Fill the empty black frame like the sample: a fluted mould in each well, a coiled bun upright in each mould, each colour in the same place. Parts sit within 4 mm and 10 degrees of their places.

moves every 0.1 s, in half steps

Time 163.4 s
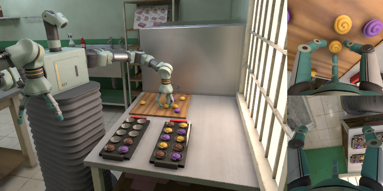C520 R399586439500600500582500558142t500418647i571541647m429541647e337546412 L530647588500600500562500422049t500533647i528484647m472484647e487574642

Lt500496499i496502499m504503499
Lt500498500i498501500m502501500
Lt500499500i499500500m501500500
Lt500494499i494503499m506503499
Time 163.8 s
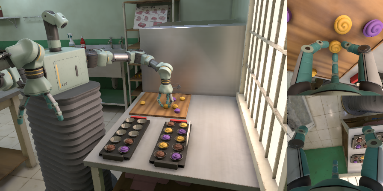C520 R399586439500600500582500558142t500418647i571541647m429541647e337546412 L530647588500600500562500422036t500526647i523487647m478487646e487574642

Li493504498m506504498
Lt500499500i499501500m501501500
Lt500497499i496503498m504503498
Lt500496498m505503498
Li495503498
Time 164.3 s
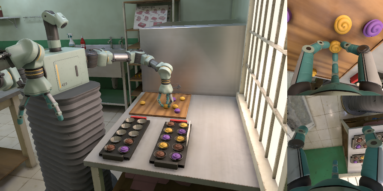C520 R399586439500600500582500558142t500418647i571541647m429541647e337546412 L530647588500600500562500422033t500525646i521488646m479488646e487574642

hold
hold
L498484502
L496468499t500497499
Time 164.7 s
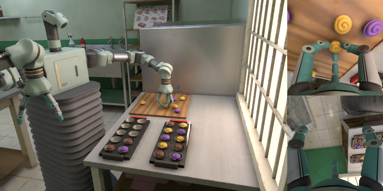C520 R399586439500600500582500558142t500418647i571541647m429541647e337546412 L530646588500600500562500422032t500524646i521488646m479488646e487574642

L491444492
L482432478
L460438448
L438456419
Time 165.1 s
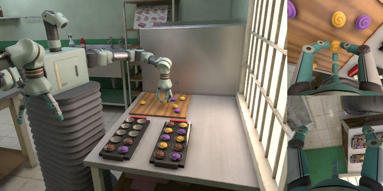C520 R399586439500600500582500558142t500418647i571541647m429541647e337546412 L528636585500600500562500422032t500524646i521488646m479488646e487570642

L420476397
L415488390
L415496390
L415498392
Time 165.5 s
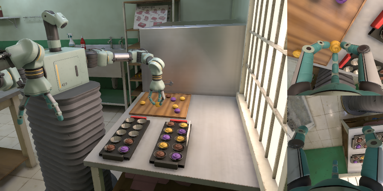C520 R399586439500600500582500558142t500418647i571541647m429541647e337546412 L514634566500600500562500422032t500524646i521488646m480488646e492572633

L415498392
L415498392
L413498391
L415498390
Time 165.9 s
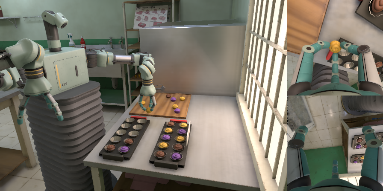C520 R399586439500600500582500558142t500418647i571541647m429541647e337546412 L499634546500600500562500422031t500524646i521488646m480488646e498575617

L415498392
L417498392
L415498392
L415496392
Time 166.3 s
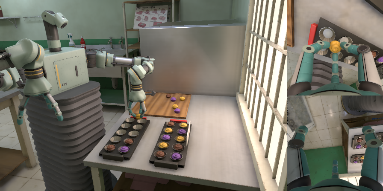C520 R399586439500600500582500558142t500418647i571541647m429541647e337546412 L484634527500600500562500422031t500524646i521488646m480489646e501579594

L415496392
L417496392
L417498392
L418500397
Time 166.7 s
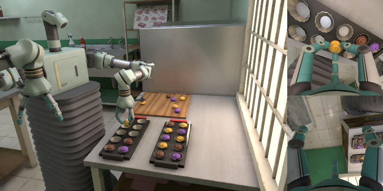C520 R399586439500600500582500558142t500418647i571541647m429541647e337546412 L469634507500600500562500422031t500524646i521488646m480489646e498580570

L425506408
L439512423e460520412
L458516448e467526442
L474516470e478522467
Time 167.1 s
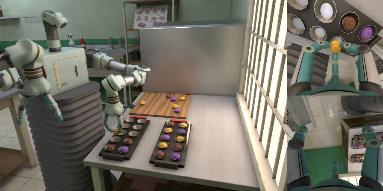C520 R399586439500600500582500558142t500418647i571541647m429541647e337546412 L457636492500600501562500422031t500524646i521488646m480489646e491583552

L490512490
hold
L500500502
hold
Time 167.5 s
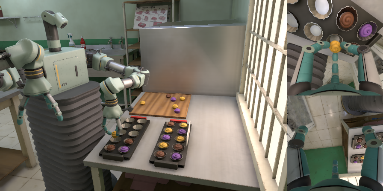C520 R399586439500600500582500558142t500418647i571541647m429541647e337546412 L456638490500600500562500422031t500524646i521488646m480489646e490585551

hold
hold
L499496504
L501496506
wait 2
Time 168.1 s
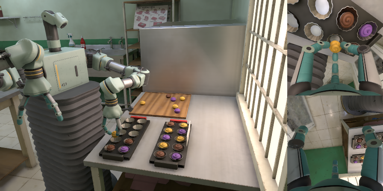C520 R399586439500600500582500558142t500418647i571541647m429541647e337546412 L456638490500600500562500422031t500524646i521488646m480489646e490585551

hold
L500518502
L500538502
L499544504
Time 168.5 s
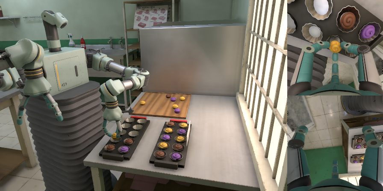C520 R399586439500600500582500558142t500418647i571541647m429541647e337546412 L456642490500600500562500422031t500524646i521488646m480489646e490586551

L499530504t500498500i497502499m503501499
L500514502t500499500i499501500m501500500
Lt500501500i501500500m499500500
Lt500502500i502499500m498499500
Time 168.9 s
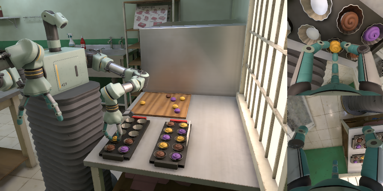C520 R399586439500600500582500558142t500418647i571541647m429541647e337546412 L456645490500600500562500422033t500525646i522488646m479488646e489589552

Lt500504500i503498500m497498500
hold
Li502498500m497498500
Lt500501500i502499500
Lt500501500m498499500
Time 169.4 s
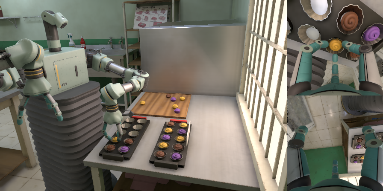C520 R399586439500600500582500558142t500418647i571541647m429541647e337546412 L456645490500600500562500422042t500529646i525486646m475486646e489589552

Li501499500
Lt500501500
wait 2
L499484504
L501468504t500503500i503499500m497498500
L511448515
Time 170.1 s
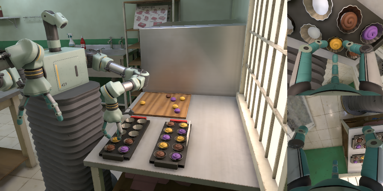C520 R399586439500600500582500558142t500418647i571541647m429541647e337546412 L456642490500600500562500422046t500531646i527484646m473485646e490588552

L524440530
L549450556500502500500i501499500
L571466579
L584484594500502500500
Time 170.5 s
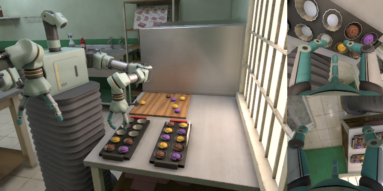C520 R399586439500600500582500558142t500418647i571541647m429541647e337546412 L465634500500600500562500421049t500533646i528484646m471483646e495581560

L589492599500502500500e534490618
L589496601e526492618
L589498599500502500500e519492621
L587498598500502500500
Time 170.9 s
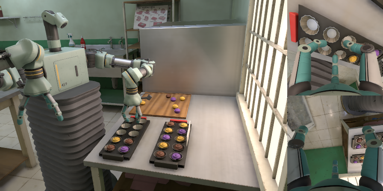C520 R399586439500600500582500558142t500418647i571541647m429541647e337546412 L481634517500600500561500421049t500533646i528483646m471483646e501579582

L587498598
L589496599500502500500
L589498599
L589498599500502500500
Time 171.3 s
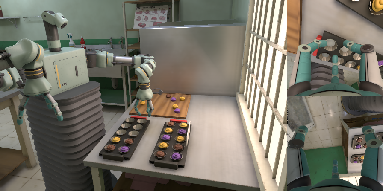C520 R399586439500600500582500558142t500418647i571541647m429541647e337546412 L497634535500600500560500420049t500533646i528483646m471483646e501576603

L587498598
L589498599500502498500
L590498597500502498500
L588498596
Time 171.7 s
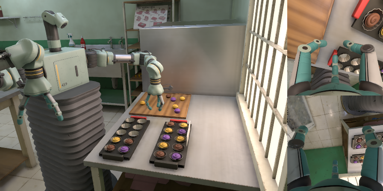C520 R399586439500600500582500558142t500418647i571541647m429541647e337546412 L514634552500600500559500419049t500533646i528483646m471483646e498573620

L588496596500502500500
L587496598
L589498599500502500500
L587500598502502498500
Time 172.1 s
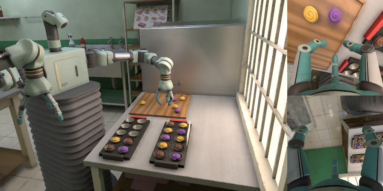C520 R399586439500600500582500558142t500418647i571541647m429541647e337546412 L530634570499600499558500419049t500533646i528483646m471483646e494570630

L586500594
L576504584500502498500
L563510571
L542516550
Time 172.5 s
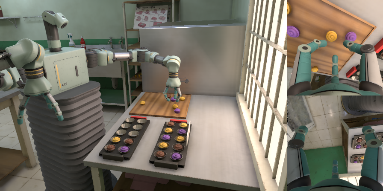C520 R399586439500600500582500558142t500418647i571541647m429541647e337546412 L543635584500600500557500418049t500533646i528483646m471483646e493569633

L524516530500502498500
L510510512
hold
hold
hold
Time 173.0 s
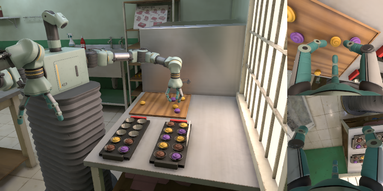C520 R399586439500600500582500558142t500418647i571541647m429541647e337546412 L546637587500600500557500418049t500533646i528483646m471483646e492570633

hold
hold
L497496497
hold
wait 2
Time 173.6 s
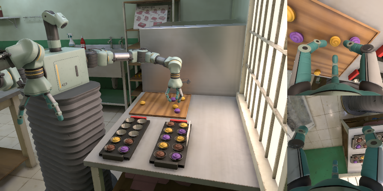C520 R399586439500600500582500558142t500418647i571541647m429541647e337546412 L545637586500600500557500418049t500533646i528483646m471483646e493570633

L496512501
L496528501
L496542501
L498542500
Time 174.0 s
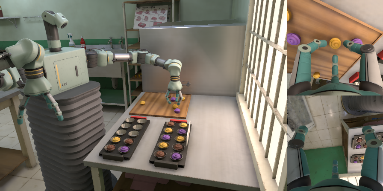C520 R399586439500600500582500558142t500418647i571541647m429541647e337546412 L545643586500600500557500418049t500533646i528483646m471483646e492572633

L498532502
L498520502
L498508502500500500500
hold
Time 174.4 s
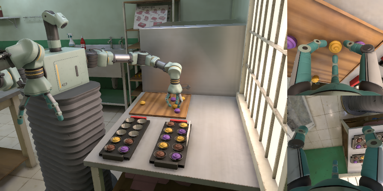C520 R399586439500600500582500558142t500418647i571541647m429541647e337546412 L545647586500600500557500418049t500533646i528483646m471483646e492574632

hold
Lt500496500i497502500m503502500
Lt500489500i490506500m510506500
Lt500498499i496502499m504502499
Lt500499500i498501500m501501500
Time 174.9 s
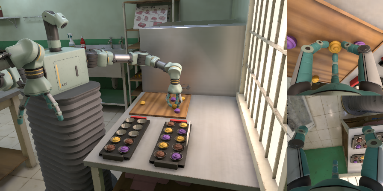C520 R399586439500600500582500558142t500418647i571541647m429541647e337546412 L545647586500600500557500418036t500526646i523487647m477487646e493574632

Lt500498500i498501500m502501500
Lt500495500i495503499m505503499
Lt500498500i498501500m502501500
hold
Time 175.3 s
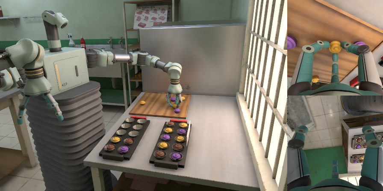C520 R399586439500600500582500558142t500418647i571541647m429541647e337546412 L545647586500600500557500418034t500525646i522487647m478487646e493574632

Lt500496498i495503498m504503498
Lm505503498
Lt500496499
hold
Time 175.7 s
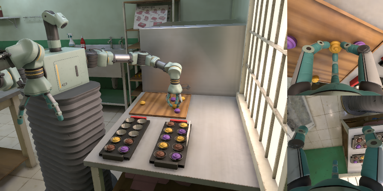C520 R399586439500600500582500558142t500418647i571541647m429541647e337546412 L545647586500600500557500418032t500524646i521488646m479488646e493574632

hold
L498484500
L496468499
L491444492
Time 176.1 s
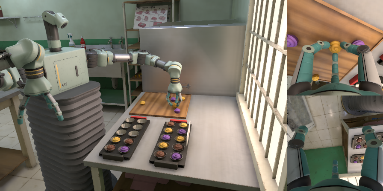C520 R399586439500600500582500558142t500418647i571541647m429541647e337546412 L545644586500600500557500418032t500524646i521488646m479488646e493574632

L481432482
L461438453
L438456425
L421476401
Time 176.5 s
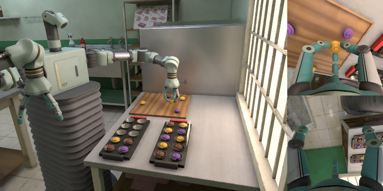C520 R399586439500600500582500558142t500418647i571541647m429541647e337546412 L538634577500600500557500418032t500524646i521488646m479488646e493570633

L416488396
L414494394
L414498396
L414498396
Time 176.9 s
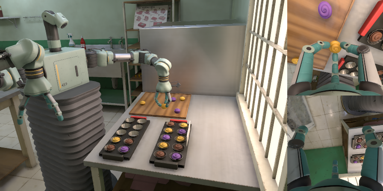C520 R399586439500600500582500558142t500418647i571541647m429541647e337546412 L523634558501600500557500418032t500524646i521488646m479488646e496571625

L414498396
L416498396
L414498396500500502500
L415498398
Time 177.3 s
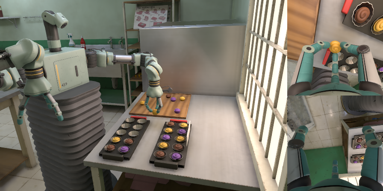C520 R399586439500600500582500558142t500418647i571541647m429541647e337546412 L508634539500600500557500418031t500524646i521488646m479488646e500573611

L415496398
L415496398
L416498396
L416498396
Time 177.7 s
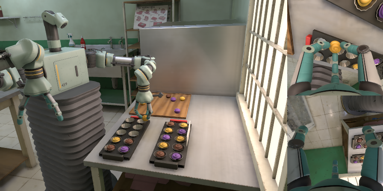C520 R399586439500600500582500558142t500418647i571541647m429541647e337546412 L493634520500600500557500418031t500524646i521488646m479488646e502576593

L417500399
L427506411e484520394
L438512427e482524414
L457516452e482526439
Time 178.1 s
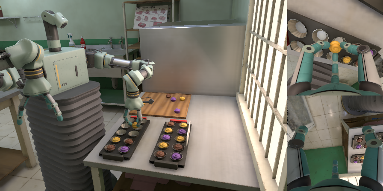C520 R399586439500600500582500558142t500418647i571541647m429541647e337546412 L480635505500600501557501418031t500524646i521488646m479488646e500579574

L473516472
hold
L497504497498500500500
L500498502
hold
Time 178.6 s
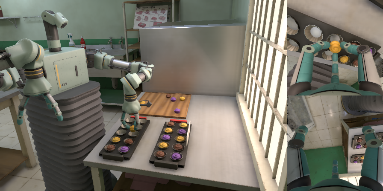C520 R399586439500600500582500558142t500418647i571541647m429541647e337546412 L478637502500600500557500418031t500524646i521488646m479488646e498581569

hold
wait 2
L501498506
L503498507
hold
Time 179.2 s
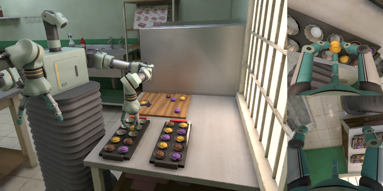C520 R399586439500600500582500558142t500418647i571541647m429541647e337546412 L478637502500600500557500418031t500524646i520488646m479488646e498581570

hold
hold
L498518502
L498538502
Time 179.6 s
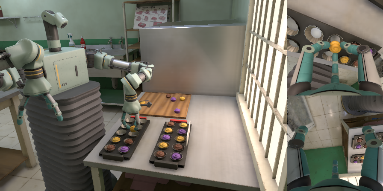C520 R399586439500600500582500558142t500418647i571541647m429541647e337546412 L478639502500600500557500418031t500524646i520488646m479488646e498582570

L498544502
L500530502i497502499m503501499
L502512502t500499500i499501500m501500500
L500504502t500501500i501500500m499500500
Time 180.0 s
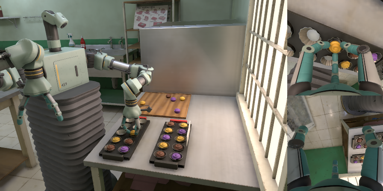C520 R399586439500600500582500558142t500418647i571541647m429541647e337546412 L478645502500600500557500418032t500524646i521488646m479488646e497586570

Lt500502500i502499500m498499500
Lt500504500i503498500m497498500
Li503498500m497498500
Lt500503500
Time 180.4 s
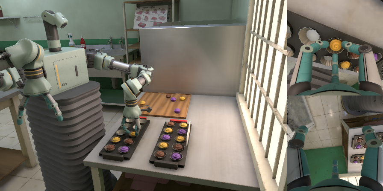C520 R399586439500600500582500558142t500418647i571541647m429541647e337546412 L478645502500600500557500418040t500528646i524486646m476486646e497586570

Lt500502500i502499500m498499500
hold
Lt500501500
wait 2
L499484504
L501470504t500503500i503498500m497498500
L511450515
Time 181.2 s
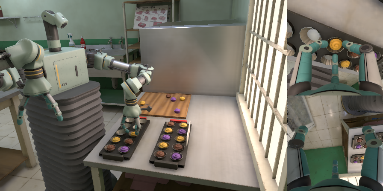C520 R399586439500600500582500558142t500418647i571541647m429541647e337546412 L478643502500600500557500418044t500530646i526485646m474485646e498585570

L525442528
L552448554
L572466575
L589484591
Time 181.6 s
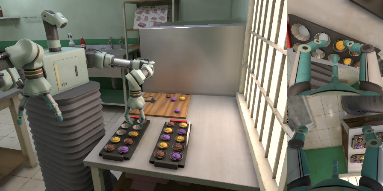C520 R399586439500600500582500558142t500418647i571541647m429541647e337546412 L486634510500600500557500418049t500533646i528484646m472483646e501578579

L592492595
L592496595
L592498595
L591498593
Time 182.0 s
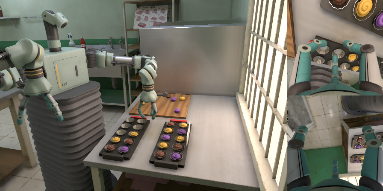C520 R399586439500600500582500558142t500418647i571541647m429541647e337546412 L503634526500600500557500418049t500533646i528484646m472483646e502575597

L593498593
L591498593
L593498593
L592498595
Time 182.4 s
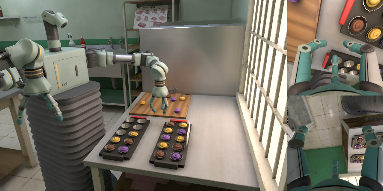C520 R399586439500600500582500558142t500418647i571541647m429541647e337546412 L519634543500600500557500418049t500533646i528484646m472483646e500572611

L592496595
L591498593
L589500591
L579506580
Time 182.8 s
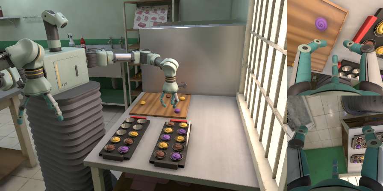C520 R399586439500600500582500558142t500418647i571541647m429541647e337546412 L536634559499600500557500418049t500533646i528484646m472483646e498570619

L565510567
L543514546
L527516528
L509510514
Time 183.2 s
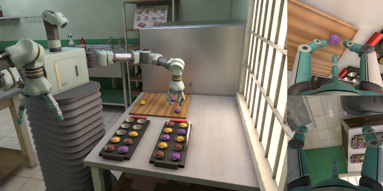C520 R399586439500600500582500558142t500418647i571541647m429541647e337546412 L546637569500600500557500418049t500533646i528484646m472483646e498570621

L501504504
hold
L498498500
hold
L498500502
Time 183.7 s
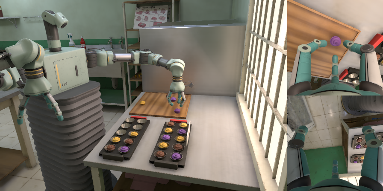C520 R399586439500600500582500558142t500418647i571541647m429541647e337546412 L546638570500600500557500418049t500533646i528484646m472483646e498571621

L498512500
L496526499
L496538499
L496540499
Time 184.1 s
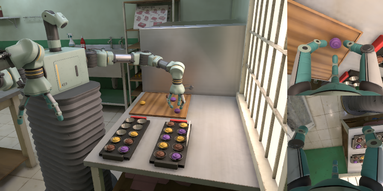C520 R399586439500600500582500558142t500418647i571541647m429541647e337546412 L546643569500600500557500418049t500533646i528484646m472483646e498573620

L498534502
L498520502
L500508502
hold
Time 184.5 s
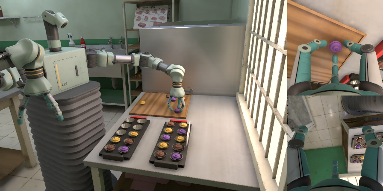C520 R399586439500600500582500558142t500418647i571541647m429541647e337546412 L546647569500600500557500418049t500533646i528484646m472483646e498575620

L498498500
Lt500496500i497502500m503502500
Lt500489500i490506500m510506500
Lt500494500i496503500m504503500
Lt500497499i495503499m505503499
